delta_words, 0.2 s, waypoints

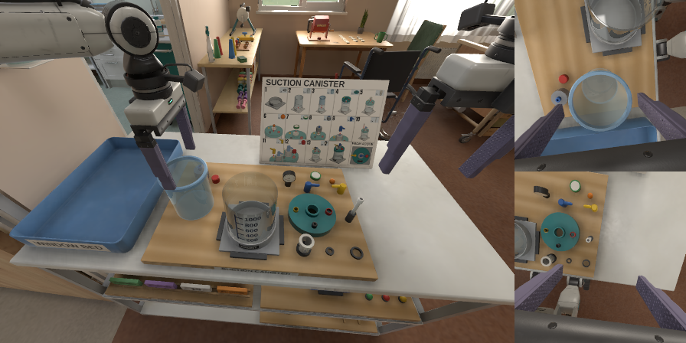R 295 231 243, 0 100 0, 100 0 -7, 128. L -182 311 341, 0 100 -1, -7 -1 -100, 128. Base. Head 3 45. Camera 505, 0 71 71, 100 0 0

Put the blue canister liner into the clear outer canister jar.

R away 1 L down 15 tipaway 0 B500500500 E499500
